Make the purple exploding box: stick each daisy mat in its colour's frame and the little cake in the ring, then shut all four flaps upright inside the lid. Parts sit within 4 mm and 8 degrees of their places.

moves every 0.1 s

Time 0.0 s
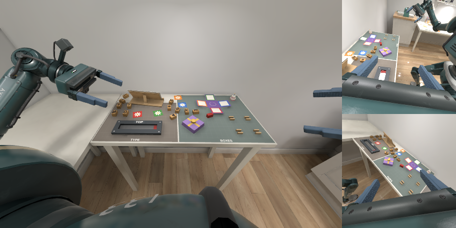C541 R595548313446548570555458572110e630569217 L455549336591542496494505400110e380567280

hold
R500497500 L500497500
R500491500e500491500 L500491500e500491500
R500483500e500482500 L500482500e500482500
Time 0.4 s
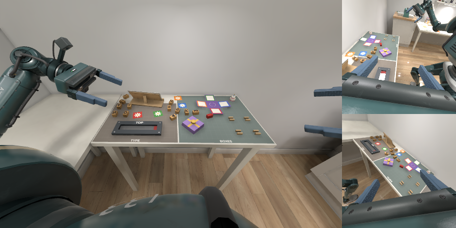C541 R595547313446548569556458572110e630569217 L455549336591542496494505400110e379567280

R500476500e500477501 L500477500e500477501
R500474500e501476502 L500475500e500476501
R500477500e500477501 L500477500e500477501
R500481500e500480499 L500480500e500480499
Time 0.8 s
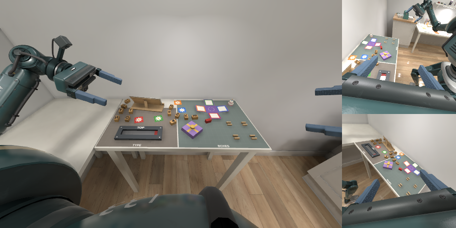C541 R595546313446548569555458572110e630569217 L455548336591542496494505400110e379567281

R500487500e499485498 L500487500e501485498
hold
hold
hold
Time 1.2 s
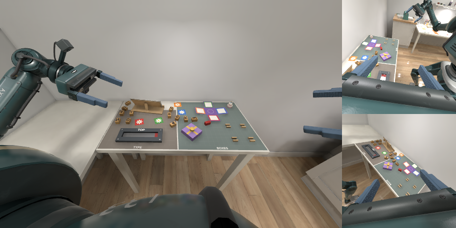C541 R595548313446548569555458572110e630569217 L455549336591542496494505400110e380567280

hold
hold
R500500500 B501499500
B507496502
B517491505
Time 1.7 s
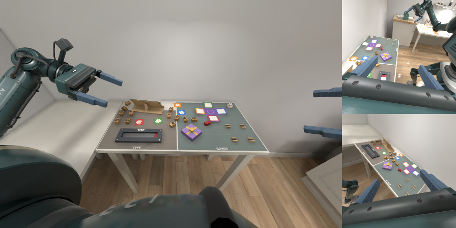C541 R595547314446548570555458572110e629569216 L455549336591541497494506400110e379567280

B528486507
B538481510
B546477512
B552473514
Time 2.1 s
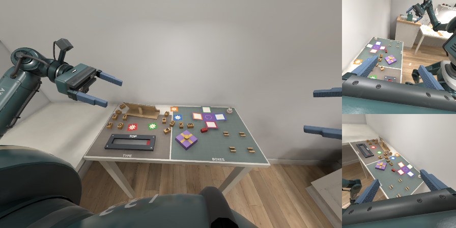C541 R595547313446548570556458572110e627569214 L455549336591541497494505400110e378567279

B555472514
B557471515
B556472515
B553473514
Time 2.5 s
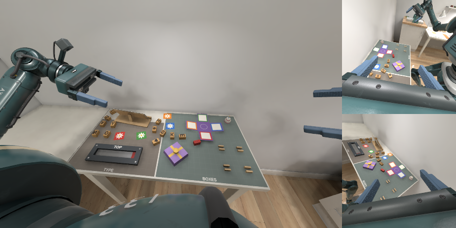C541 R595548313446548569555458572110e627568214 L455549336591542497494505400110e377567278

B548475512
B541479511
B532484509
B522489506
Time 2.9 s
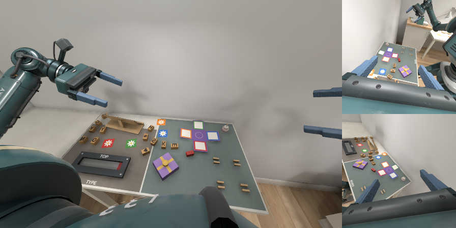C541 R595548313446548569555458572110e628568215 L455549336591542496494505400110e378566279

B511494503
hold
hold
hold
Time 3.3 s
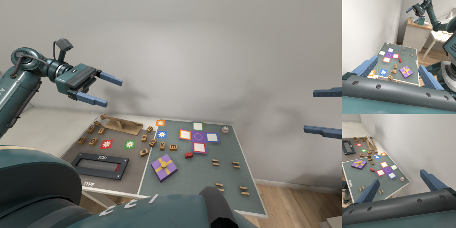C541 R595547313446548569555458572110e630569217 L455549336591542497494505400110e380566280

hold
hold
R497514507497499501460 L508516505500500507460
R494528515494498502500 L516531509500499513460
R495530517494498502500 L517532510500499513460
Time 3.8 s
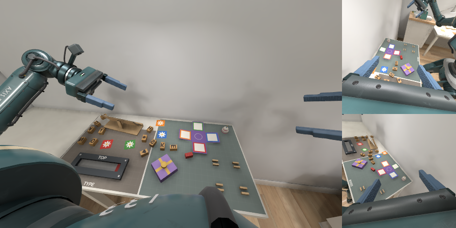C541 R594553317444550566555462574100e629570219 L459556338586550497494505400098e378562281

R495527515494498502500 L514527508500500511462
R494524513495498502500 L512525507500500511500e497468509
R495524513495498501500 L511525507500499511500e502484512
R496523512495498501500 L510523507501498510500e508510514
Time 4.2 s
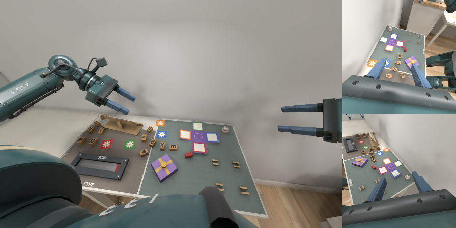C541 R592565323441554560554470579070e627574225 L464567341577564497493504400062e377551285

R496522512495499502500 L511523507500499509500e513523518
R495523512495499502500 L512524507500499510500
R494530516494498502500 L515530509500499513500
R494537520492497502500 L518537511500499516500
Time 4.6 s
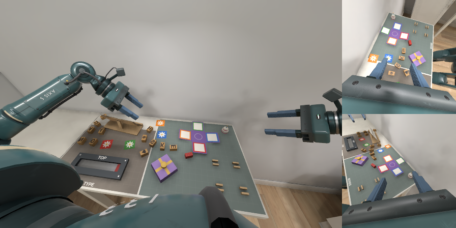C541 R590576329438556554552478582070e624578232 L470579344565576498494503400060e385561294

R493540522491497503500 L520541513500499517500
R492540522491497503500 L519541513500499517500
R492538520492497502500 L519540512500499518500
R494534518493498502500 L519539512501499518500
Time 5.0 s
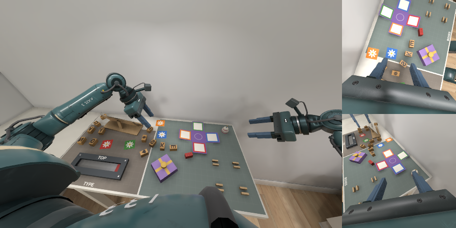C541 R586593338433560543548492587070e619582243 L479597350543590498494501400060e399570307

R495530516494498502500 L519539512501499517500
R495525514495498501500 L518540512500498517500
R497514508497499500500 L517538511500498517500
R500504502499500500500 L516537510501499517500
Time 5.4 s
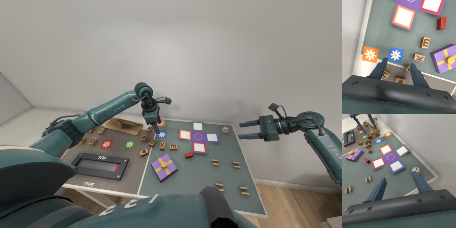C541 R584604344430562536546500589070e614584251 L487614355518598499496500400060e415576315

L510534507501500515500
L503529503500500511500
L500517501500499506500
hold
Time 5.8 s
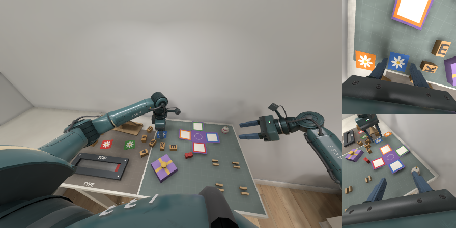C541 R584604344430562536546500589070e614584251 L489626357500600500497500400060e425578318

R500500500
hold
L499501500
L498505501
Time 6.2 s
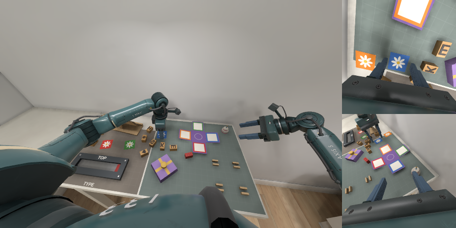C541 R584604344430562537546500589070e614584251 L489626357500600500497500400060e425578318

L497510502
L498513501
L500512500
L500508500
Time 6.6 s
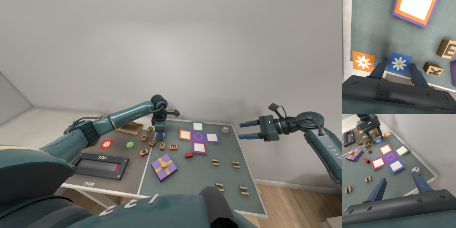C541 R584604344430561537546500589070e614584251 L488629358500600500497500400061e424579318

hold
hold
hold
L500506500
L501505500500501500497
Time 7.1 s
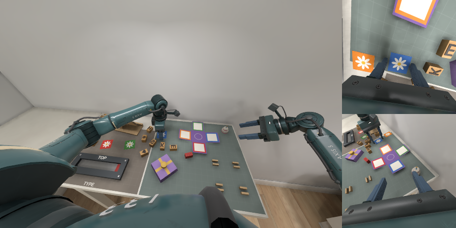C541 R584604344430561537546500589070e614584251 L488629358500600499497499400061e425579318

L501504500500501500496
hold
L500504499500500500497
hold
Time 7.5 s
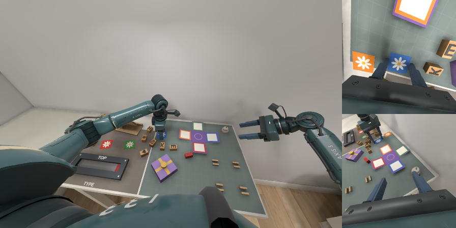C541 R584604344430561537546500589070e614584251 L488629358499600499496499400054e425579318

L500504499500500499497
hold
L500504499500500500500
hold
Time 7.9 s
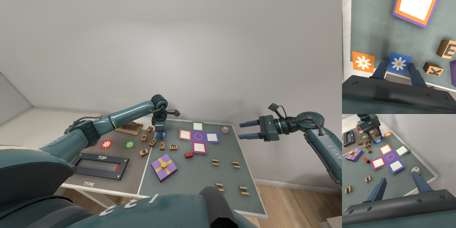C541 R584604344430562537546500589070e614584251 L488629358500600499497499400053e425579318

L500502499
L500501499
L500499499
L500496499
L500492499
L500490500500500500497
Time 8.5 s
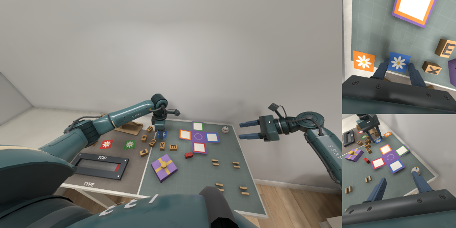C541 R584604344430562537546500589070e614584251 L488627357500600499496499400051e424578318

hold
L500498500500500500497
hold
hold
hold
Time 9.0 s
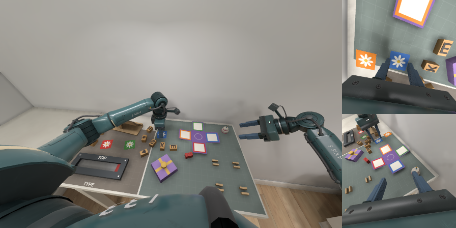C541 R584604344430562537546500589070e614584251 L488626357500600499497499400045e424578319

L500503501
L501505501500500500515
hold
L500501500
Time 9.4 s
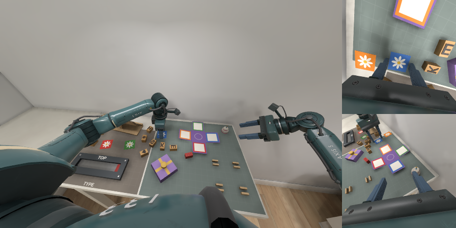C541 R584604344430562537546500589070e614584251 L489627357500600499496499400058e425578319

hold
hold
L500503501
L500505501501501500500
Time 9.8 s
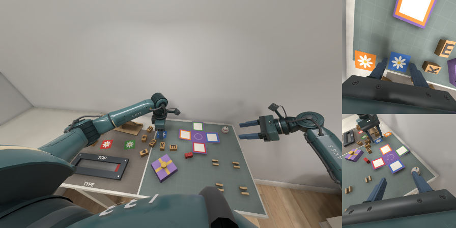C541 R584604344430562537546500589070e614584251 L488627358500600499497499400060e425578318

L500507500
L500507500502500499500
L500505502
L500505504502500500500
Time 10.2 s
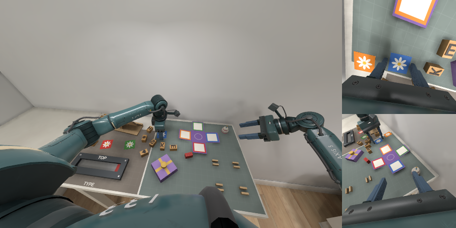C541 R584604344430561537546500589070e614584251 L489629358500600501496501400061e424579318

L500506506503500500500
L500506508504499500500
L500506509
L500505510
